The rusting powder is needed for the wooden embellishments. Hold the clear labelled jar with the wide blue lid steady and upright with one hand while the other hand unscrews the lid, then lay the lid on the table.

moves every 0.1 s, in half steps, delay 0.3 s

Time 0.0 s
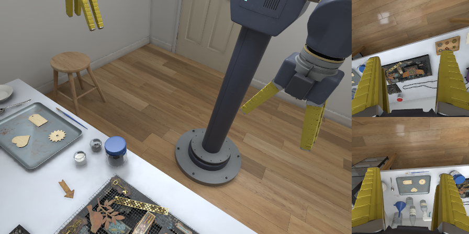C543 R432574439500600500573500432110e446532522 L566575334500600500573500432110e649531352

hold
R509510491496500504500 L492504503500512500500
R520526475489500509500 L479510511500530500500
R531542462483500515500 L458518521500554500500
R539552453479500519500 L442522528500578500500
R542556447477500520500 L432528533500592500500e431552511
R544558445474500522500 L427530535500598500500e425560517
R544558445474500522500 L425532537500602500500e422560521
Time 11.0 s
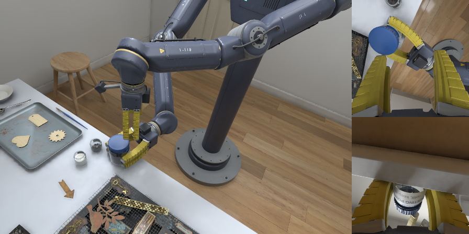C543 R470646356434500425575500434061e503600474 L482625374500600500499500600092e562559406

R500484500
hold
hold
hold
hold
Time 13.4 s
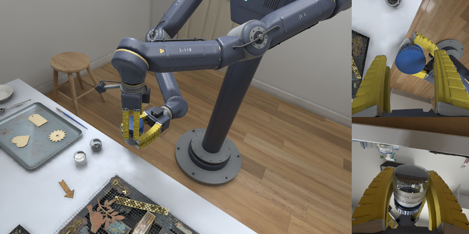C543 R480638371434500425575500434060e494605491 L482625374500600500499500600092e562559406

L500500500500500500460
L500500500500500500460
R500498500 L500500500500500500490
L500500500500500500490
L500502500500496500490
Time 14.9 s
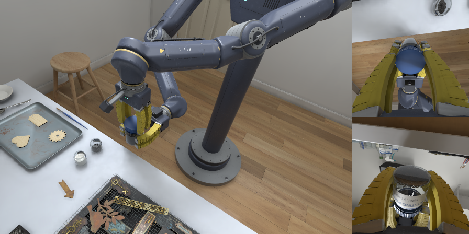C543 R479638370434501425575500434057e493604491 L482625374501600501411500546056e561559407

L498500498498386502500
L498500498498386502500
L498502496498386502500
L496502496498386502500e500498498
L496500496498386502500
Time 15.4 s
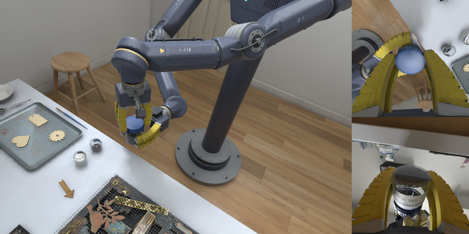C543 R479638370434500425575500434056e493605491 L482625374501600501415501447056e561560408

L498500496498388502500
L498502498498386500500
L498500496498386500500
L498500496498386500500
L498500496498386502500
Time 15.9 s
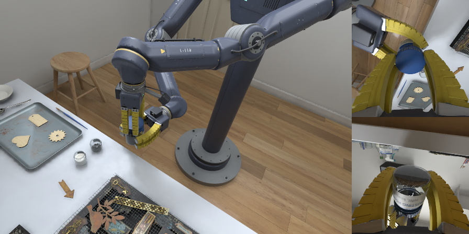C543 R479638370434501425575500434057e493605491 L482625374500600501501501400056e561561408

L498498498498386500500
L498498498498386500500
L498496498498386502500
L498496496498386502500e504506498
L498496496500386502500
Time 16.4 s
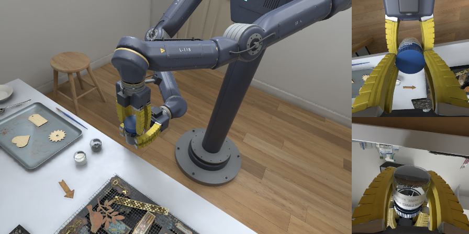C543 R479638370434501425575500434056e493604491 L482624374501600500587500450055e560561410

L498494496500394502500
L498494498500432502500
hold
hold
hold
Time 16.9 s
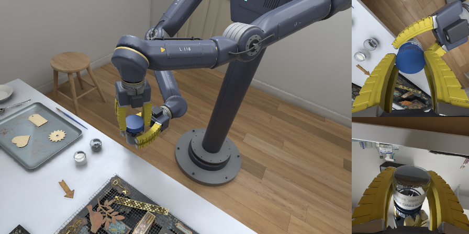C543 R479637370434500425575500434057e493604491 L482623374500600500590499544055e560561411

L498484498498496500500
R500502498 L502470494
R489506481 L518470475498510502500
R475512460e513484457 L537482454500526502500
R464514445e518476441 L557494432498538500500
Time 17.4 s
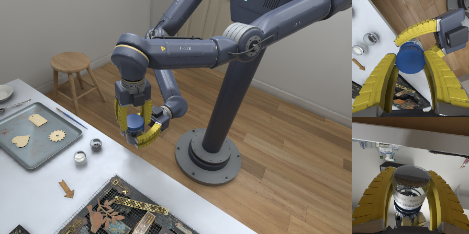C543 R479638370434500425575500434056e493605491 L482621374500600500587500549055e560562411

R460516441 L568500418498548500500
R463518449 L572506411498552500500
R473520458 L572514411498552500500
R484522475 L570530419496552500500
R493524489 L563550426496552502500
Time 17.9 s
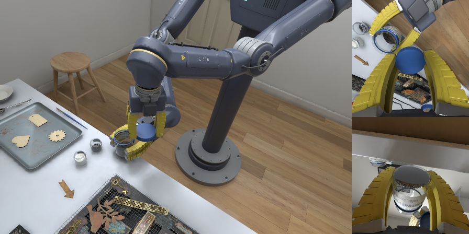C543 R471641359434499425575500434056e498601480 L495618358499600498598502520055e568569403

R498516498 L555568436496552502500
L546578445496550502500
L535578458496544502500
L524572472498536502500
L513564485498522500500
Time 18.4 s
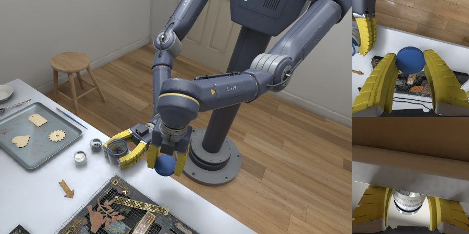C543 R468646354434499425575500434056e505599471 L511630338497600496596502473055e582574391

L504556494
L498544500
L498530500
L500514498
hold
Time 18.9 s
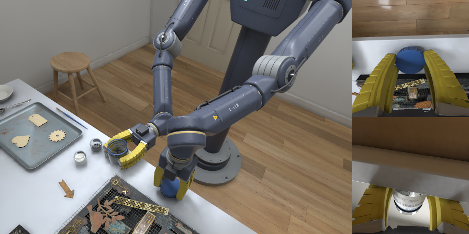C543 R468646354434500425575500434056e505599471 L516648332496600496588501453055e584573389

L500502500
hold
R500500500500500500519 L500502500500500500523
hold
hold
hold
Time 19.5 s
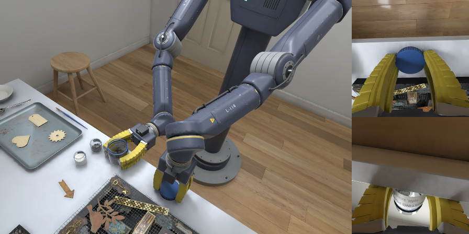C543 R468646354434500425575500434056e505599471 L516651332496600496588501453056e581571389

hold
hold
R504500504 L500494500
R520502523 L500468500
R541502549e472524554 L500436500
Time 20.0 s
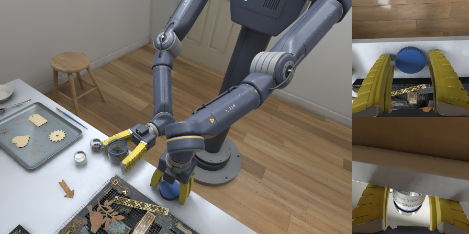C543 R468646354434500425575500434081e505599472 L516651332496600496588501453079e581571390

R557500570e469532572 L500410500e531514484
R563498574e475534574 L500402500
R554500562e488528559 L500418500
R537500545e495520540 L500442500
R518500523 L500470500
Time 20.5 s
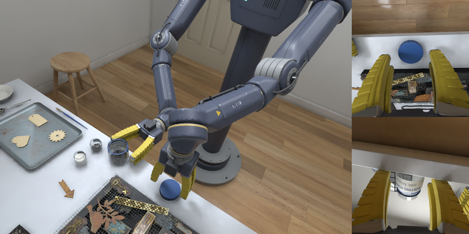C543 R476646363434500425575500434081e500604482 L516639332496600495588502453079e586575388

hold
hold
R502500498
hold
hold
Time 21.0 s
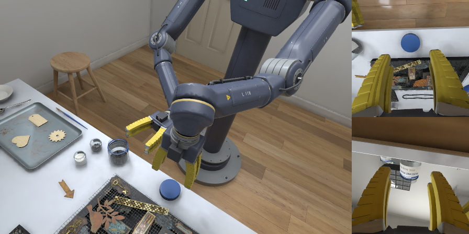C543 R484646373434500425575500434081e498608491 L516626332496600496588501453079e588573386

hold
hold
hold
hold
hold
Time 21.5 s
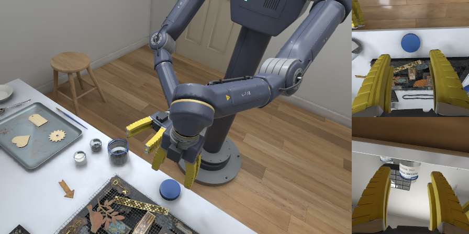C543 R485646373434500425575500434081e498608491 L516626332496600496588501453079e587573386

hold
hold
hold
hold
hold
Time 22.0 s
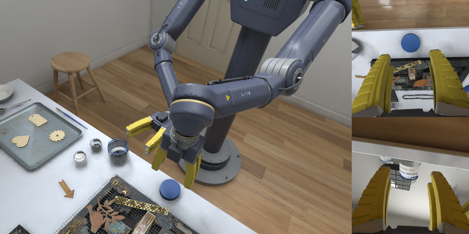C543 R485646373434500425575500434081e498608491 L516626332496600496588501453079e587573386

done
